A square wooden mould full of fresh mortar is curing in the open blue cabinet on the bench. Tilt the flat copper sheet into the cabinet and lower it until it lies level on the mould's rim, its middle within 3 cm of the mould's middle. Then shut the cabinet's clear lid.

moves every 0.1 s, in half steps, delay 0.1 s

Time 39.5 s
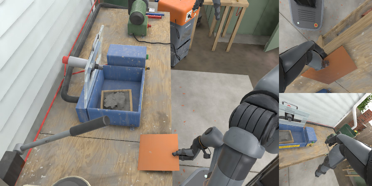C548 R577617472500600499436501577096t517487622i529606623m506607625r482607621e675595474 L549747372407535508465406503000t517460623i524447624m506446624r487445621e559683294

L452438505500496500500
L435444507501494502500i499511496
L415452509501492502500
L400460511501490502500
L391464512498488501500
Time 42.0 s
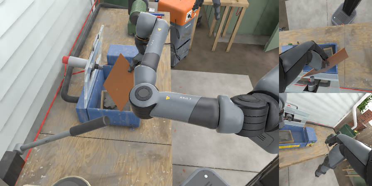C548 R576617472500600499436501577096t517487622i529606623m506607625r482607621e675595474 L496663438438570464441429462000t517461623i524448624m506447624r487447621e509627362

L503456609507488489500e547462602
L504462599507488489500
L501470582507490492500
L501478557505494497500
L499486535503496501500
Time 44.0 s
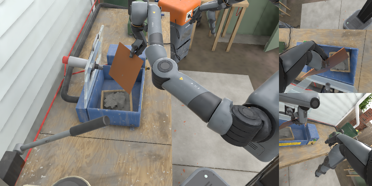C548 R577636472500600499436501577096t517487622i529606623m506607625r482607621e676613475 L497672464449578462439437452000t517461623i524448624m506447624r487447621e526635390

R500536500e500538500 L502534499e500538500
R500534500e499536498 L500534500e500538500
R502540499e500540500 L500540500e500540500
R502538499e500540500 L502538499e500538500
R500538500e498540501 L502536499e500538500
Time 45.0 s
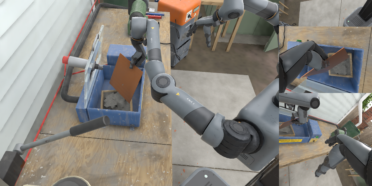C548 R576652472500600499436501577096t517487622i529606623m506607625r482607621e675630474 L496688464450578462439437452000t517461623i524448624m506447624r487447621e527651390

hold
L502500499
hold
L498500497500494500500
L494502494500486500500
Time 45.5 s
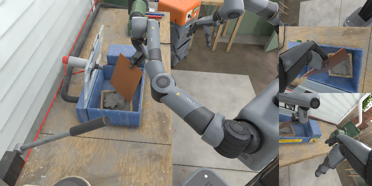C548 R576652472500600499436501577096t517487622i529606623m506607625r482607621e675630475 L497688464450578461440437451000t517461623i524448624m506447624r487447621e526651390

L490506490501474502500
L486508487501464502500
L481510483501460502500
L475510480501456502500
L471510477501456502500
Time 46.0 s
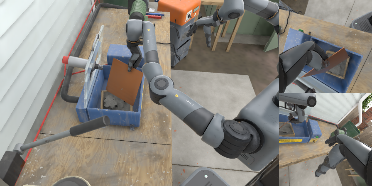C548 R576652472500600499436501577096t517487622i529606623m506607625r482607621e675630475 L492690460465578448460437433000t517461623i524448624m506447624r487447621e524653388

L468510477500456500500
L464510474500456500500
L461510472501456502500
L460512470499460503500
L464514474498466501500
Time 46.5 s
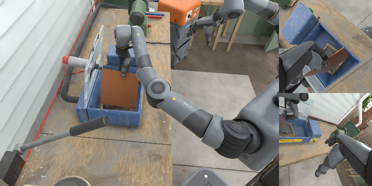C548 R576652472500600499436501577096t517487622i529606623m506607625r482607621e675630475 L483694452489578438490437423000t517461623i524448624m506447624r487447621e522655385

L475518484500476500500
L487522498502486503500
L496526514504494507500
L500526528507498508500
L503528537508500509500
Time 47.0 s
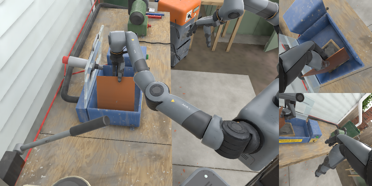C548 R576652472500600499436501577096t517487622i529606623m506607625r482607621e675630475 L479699452495579439502439421000t517461623i524448624m506447624r487447621e521657385

L504532544510502513500
L504536544511502512500
L504538539511502512500
L502542536510502513500
L503546533511502512500
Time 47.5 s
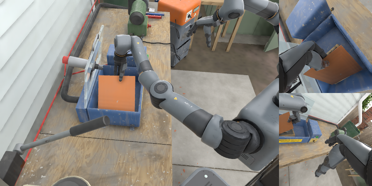C548 R577652472500600499436501577096t517487622i529606623m506607625r482607621e675630475 L480711465485583447508448415000t517460623i524448624m506446625r487444622e527662391

L503548529511502512500i499509496r500506498e493518492
L501548525511502512500e492522491
L501548522511502507500m500507496r501509496
R500500500 L500550521512502505500t505480492r501511495
L497548515512502505500
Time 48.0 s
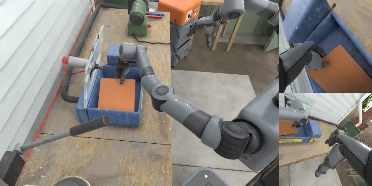C548 R577652472500600499436501577096t517487622i529606623m506607625r482607621e675630474 L481723471479586454510455411001t515462623i524444625m506445626r486439624e528667391

L498544513511502503500t507479492i499513495r501512495
L495540512513502502500
L493540508513502502500
L492536507513502502500t511474491i499512496m500506497r501514495
L494530506
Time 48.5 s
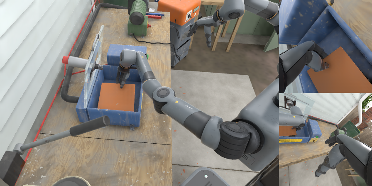C548 R577652472500600499436501577096t517487622i529606623m506607625r482607621e675630475 L481732473478588458509459409007t512467624i524443625m506443626r486435625e530672392

L494528506513502502500
L491528505t513473490m500509495r501517493
L490524503513502502500t508472491i499515494r501516494
L491518505
L493510504
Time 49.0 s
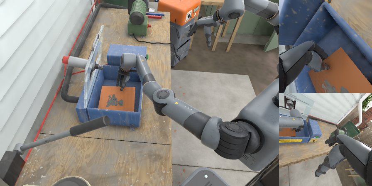C548 R577652472500600499436501577096t517487622i529606623m506607625r482607621e675631475 L481737473477589460508460408011t511470625i524444625m506441627r486438624e530674391

L495506503t508470490m500511494r501510496
hold
hold
Lr500503499
Lt505491496i500504498m500502498r500498500
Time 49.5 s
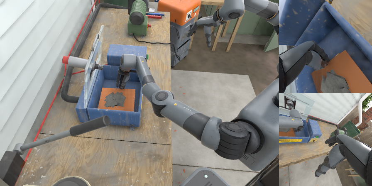C548 R577652472500600499436501577096t517487622i529606623m506607625r482607621e675630475 L481737474477590463508463407000t514456622i524449623m506447624r487448620e528674389

Lt503504500i501494500m500495500r499492501
Lt503513502i501488501m500492500r499491501
Lt503515502i501488501m500491500r499491501
Lt503515502i501492501
Lt502511502
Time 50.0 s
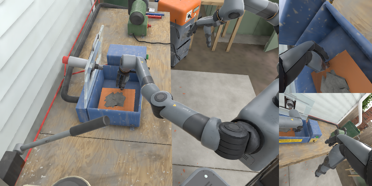C548 R577652472500600499436501577096t517487622i529606623m506607625r482607621e675630475 L480737474477590463508464407013t516467623i525438624m506438624r486438621e528675389

hold
Lt501507500i500497500m500496500r500496500
Lt500508499i501491500m500491500r499491500
L500498500t499504499
Lt499501500m500495501
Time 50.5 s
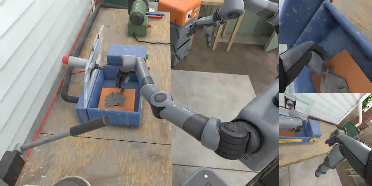C548 R577652472500600499436501577096t517487622i529606623m506607625r482607621e675630475 L480738474477590463508464407032t518480624i526431624m506431624r485431621e528675389

Lt499500500i500497500m500497500r500497500
L500498500t500503500i500495500m500495500r500495500
L500498500502500499500
L502496499504500500500t500503500
L501496497506500499500
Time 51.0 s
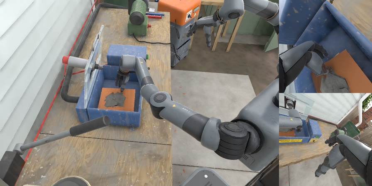C548 R577652472500600499436501577096t517487622i529606623m506607625r482607621e675630474 L480737474477591465508466406043t517483623i526423624m506423624r485423621e526675387

L498498497508498498500
L499498498511498498500
L500496500512500500500
L501498497511500498500
L501498497512500498500
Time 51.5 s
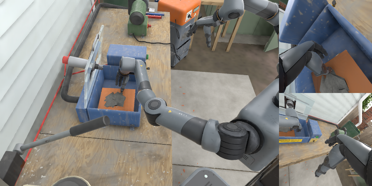C548 R577652472500600499436501577096t517487622i529606623m506607625r482607621e675630475 L480736474478593472509473404044t517483623i526423624m506423624r485423621e522677381

L501496497512500498500
L499488498511500498500e483498475
L499482498509500499500t500499500i500502500m500501500r500501500e484492479
L502466499507500500500t500495500
L502450496504498500500t500498500m500502500r500502500
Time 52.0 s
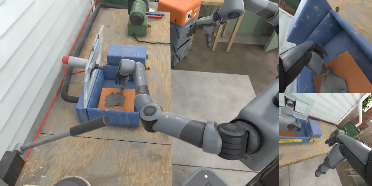C548 R577652472500600499436501577096t517487622i529606623m506607625r482607621e675630475 L480732474479596482508484402042t517482623i526424624m506424624r485424621e516677373

L509430495505494501500t500496500i500501500m500501500
L518416492507490505500t500501500
L527402487513482506500
L529390483517474509500
L527384482521466513500
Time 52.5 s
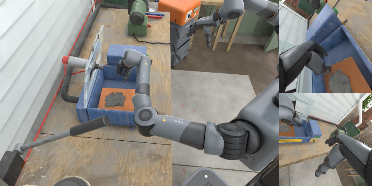C548 R577652472500600499436501577096t517487622i529606623m506607625r482607621e675630475 L485708471476596489522495403040t517481623i526425624m506425624r485425621e511671364

L522380485527460515500e486472476
L516378488530454515500e491466489
L513380490531452517500
L508382491532452519500
L501382490532452519500
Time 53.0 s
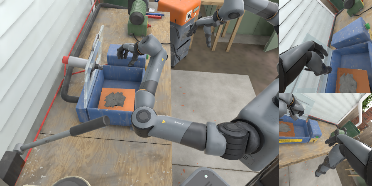C548 R577652472500600499436501577096t517487622i529606623m506607625r482607621e675630475 L489678468464593502555523420040t517481623i526425624m506425624r485425621e509665361

L483390491531452517500
L464398493531452517500e512466532
L439406494532452519500e512464530
L424416495530454520500e515466530
L417432497526458517500
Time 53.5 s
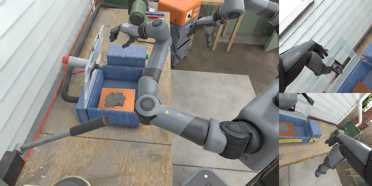C548 R577652472500600499436501577096t517487622i529606623m506607625r482607621e675631474 L477647466444583508577555468040t517481623i526425624m506425624r485425621e512655370

L421450499522464515500
L434476501516476512500
L445498501511486507500
L462508501506492503500
L478512501
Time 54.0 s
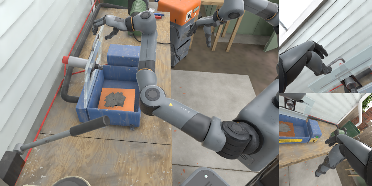C548 R577652472500600499436501577096t517487622i529606623m506607625r482607621e675631474 L460640466436577506576564492040t517481623i526425624m506425624r485425621e515652375

L491508501
hold
hold
L494506501t500498500i500502500m500502500r500503500
L488516502t500497500m500501500r500505500
L480526505t501486498i499507499m500503500
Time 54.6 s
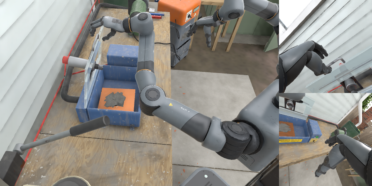C548 R577652472500600499436501577096t517487622i529606623m506607625r482607621e675631474 L457642466436577506576564493038t517481623i526426624m506426624r485426621e515654376

L473532506t500496500i500503500m500504500r500504500
L478528506t500497500i500504500
L486520503m500504501
L494510501t500492498i500504499m500502499
Lt499500500i500501500m500501500
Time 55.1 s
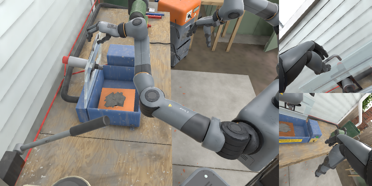C548 R577652472500600499436501577096t517487622i529606623m506607625r482607621e675631474 L452649467436577506576564493027t517474623i525432624m506430625r485431621e516656376

Lt500495499i500502499m500502499
Lt501490498i500506499m500504500r500505500
Lt500499501i500502501m500504501
Lt500500501i500501501m500503500r501506500
Lt499507502i500501501m500504500r501506500
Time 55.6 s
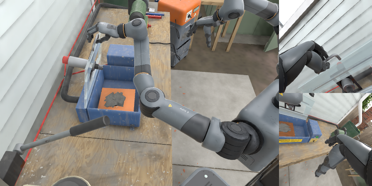C548 R577652472500600499436501577096t517487622i529606623m506607625r482607621e675631474 L452649467436577506576564493014t517465622i525437623m506434624r486435621e516656376

Li500504500m500505500r501506500
Lr501506500
Li500504500m500504500r501506500
Li500504500m500505500r501506500
Li500504500m500505500r500505500
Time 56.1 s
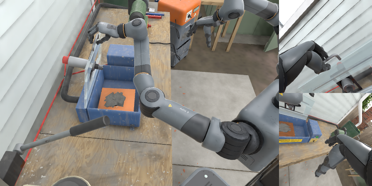C548 R577652472500600499436501577096t517487622i529606623m506607625r482607621e675631474 L452649467436577506576564493015t516472624i525440625m506440624r487444621e516656376

Li500505500m500505500
Li500505500m500505500r500501499
Li500505500m500505500
Lt501493499i500502499m500501499r500502499
Lt502480494i499509496m500504497r500503499
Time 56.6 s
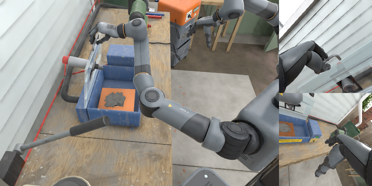C548 R577652472500600499436501577096t517487622i529606623m506607625r482607621e675631474 L452649467436577506576564493008t516472624i524447625m506448625r487446621e516656376

Lt504469488i499515493m500507496r500504498
Lt504470486i499516492m500508496r500505498
Lt503475489r500505498
Li499515493
L512494498501500502500t504476489m500505498
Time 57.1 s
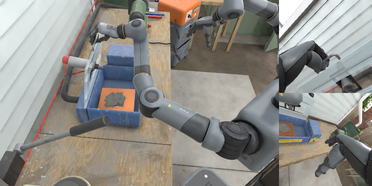C548 R576652472500600499436501577096t517487622i529606623m506607625r482607621e675631474 L452650467436577506576564493000t517460621i524450623m506452622r487449620e515657376

L528498496500500504500i499515493m500506498e492498491
L553506495500500507500t504476489i499517492r500505498
L582516490502500511500
L600526489502500512500i498519491m500507496
L606536488502500515500
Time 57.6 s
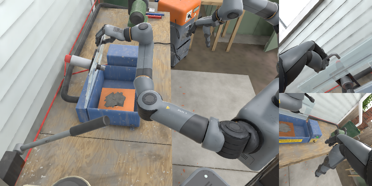C548 R576652472500600499436501577096t517487622i529606623m506607625r482607621e676630475 L464653466431572507572569493000t517459621i524449624m506452623r487449621e513660373

L604544489502500515500e500528496
L600552489502498515500
L595560489499498514500
L591566489499500514500
L586572490502500515500
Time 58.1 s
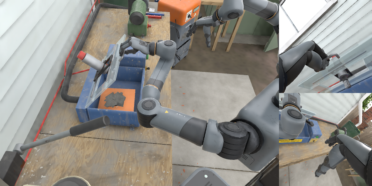C548 R576652472500600499436501577096t517487622i529606623m506607625r482607621e675630475 L487666464422562507562578494000t517459621i524450624m506453623r487450620e514668373

L578578492502500515500e525562516
L571582491501500513500t504475488e539594512
L567588492501498513500e549606504
L561594493502498515500e551594501
L553596492502500515500e549578497
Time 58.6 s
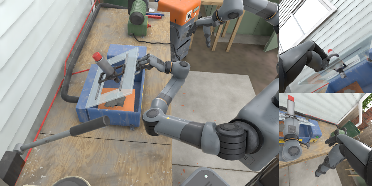C548 R576652472500600499436501577096t517487622i529606623m506607625r482607621e675630475 L507690462414550508550587495000t517460621i524451623m506453622r487451620e525693375

L544594493502500515500t505475488m500506497e550570494
L536588495501500513500i499518491e555570491
L530578496500500512500e555564487
L523562496501500509500e545548490
L519546496501502509500t504474488i498519491m500506497r500502499e536534491
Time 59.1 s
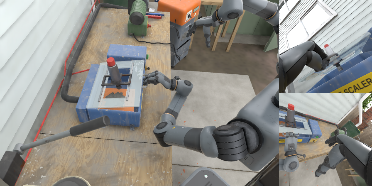C548 R576652472500600499436501577096t517487622i529606623m506607625r482607621e675630475 L514714461408539508538592496000t517460621i524451624m506454623r487451620e538709373

L517534497501502506500e533528493
L514528497500500504500e529524495
L514526497t505473487i498521490m500507497e523520496
L514528497m500507496e521516497
R503498498 L512528498i498523489e521514497
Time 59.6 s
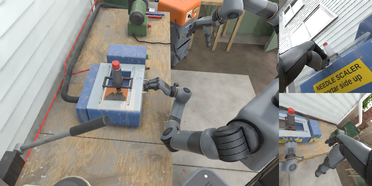C548 R576652472500600499436501577096t517487622i529606623m506607625r482607621e675630475 L515722461406534508534594497000t517459622i524449625m506454623r487450620e544714372

L512528498t504473487i498522490e519514496
L512522498t504472486
L512522498
hold
hold
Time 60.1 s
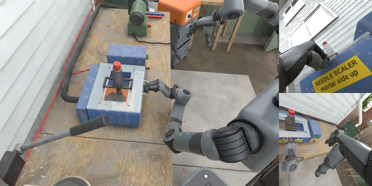C548 R576652471500600499436501577096t517487622i529606623m506607625r482607621e675630475 L515725461406534509534594498000t518457621i524445626m506453624r487448621e546716372

hold
L512518498496500500500
L511514498t501487495i499513496m500504498r500502499
L509508499t500501500i500501500m500501500r500501500
L506502499i500499500m500499500r500499500
L504496500t500501499i500498500m500499499r500499500
L503494501t500499500i500502500m500501499r500501499
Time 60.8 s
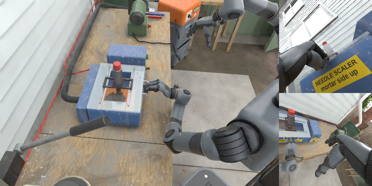C548 R576652472500600499436501577096t517487622i529606623m506607625r482607621e675631474 L516725461406534509534594497000t518458622i524442627m506451625r487447622e546716371

L503494501t500500499i500500499m500500499r500500499
R503498498 Lt500506500i501494499m500491500r500497498
Lt499515501i501490499m500482500r499488500
Lt499523501i501485500m500473501r498481500
L499500498500500500500i501489499m500485500r499487500
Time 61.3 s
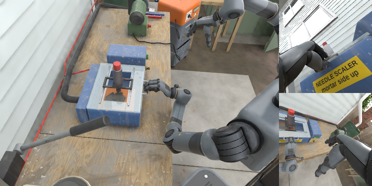C548 R577652472500600499436501577096t517487622i529606623m506607625r482607621e675630474 L516724461406534509534594497014t517469623i525436625m506439624r486440621e546716371

L495502499t500508500m500493500r499491500
R497502499 Lt500499500i500498499
hold
L503500501
L507498500
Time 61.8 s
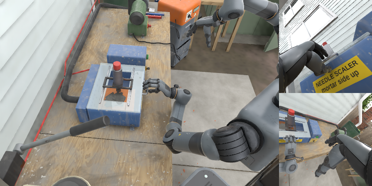C548 R576652472500600499436501577096t517487622i529606623m506607625r482607621e675631475 L516724461406534509534594497035t517479623i526428625m506428624r485427621e546716371

L513496499
L523492496
L536484495
L550474494
L556466493
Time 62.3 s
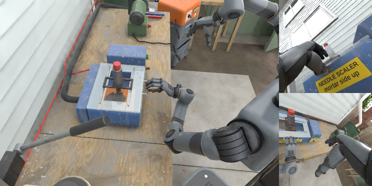C548 R576652472500600499436501577096t517487622i529606623m506607625r482607621e675631475 L521722461406534509534594497035t517479623i526428625m506428624r485427621e547716371

L556460493e523508503
L550454494e532514500
L539458496e528512500
L526470497e515506503
L515482498
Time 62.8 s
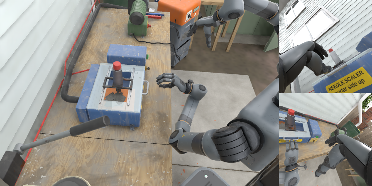C548 R577652472500600499436501577096t517487622i529606623m506607625r482607621e675630475 L536710459406534509534594497035t517479623i526428625m506428624r485427621e554719372

hold
hold
hold
hold
hold
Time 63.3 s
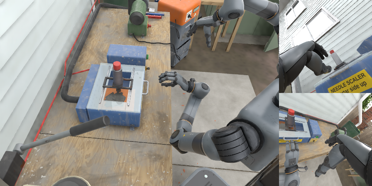C548 R577652472500600499436501577096t517487622i529606623m506607625r482607621e675630475 L537709459406534509534594497035t517479623i526428625m506428624r485427621e554719373

hold
hold
hold
hold
hold
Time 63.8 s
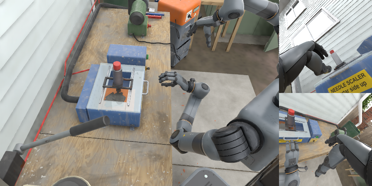C548 R577652472500600499436501577096t517487622i529606623m506607625r482607621e675630475 L537709459406534509534594497035t517479623i526428625m506428624r485427621e554719373

done
